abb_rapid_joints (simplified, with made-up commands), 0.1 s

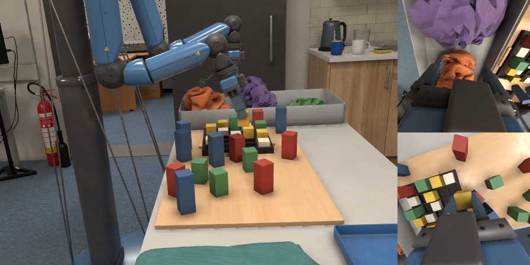R joints -10 -8 114 -6 -87 15, 456 -174 161, 34 -4 -94, -11 -99 1, 37. L joints 10 6 107 0 -112 -10, 454 282 185, 0 0 -100, 0 -100 0, 94. Torso joints 815. Base. Camera 382 -1309 480, -6 95 -32, 100 4 -6
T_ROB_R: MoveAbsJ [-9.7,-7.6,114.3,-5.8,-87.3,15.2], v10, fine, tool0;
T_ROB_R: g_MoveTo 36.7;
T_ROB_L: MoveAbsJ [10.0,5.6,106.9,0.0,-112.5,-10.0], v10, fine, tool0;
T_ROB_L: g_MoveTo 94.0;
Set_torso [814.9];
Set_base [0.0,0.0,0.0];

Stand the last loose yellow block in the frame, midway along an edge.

T_ROB_R: MoveAbsJ [-15.4,-9.8,111.4,-5.7,-82.4,16.3], v300, fine, tool0;
T_ROB_R: g_MoveTo 26.8;
T_ROB_L: MoveAbsJ [10.0,5.6,106.8,0.0,-112.4,-10.0], v10, fine, tool0;
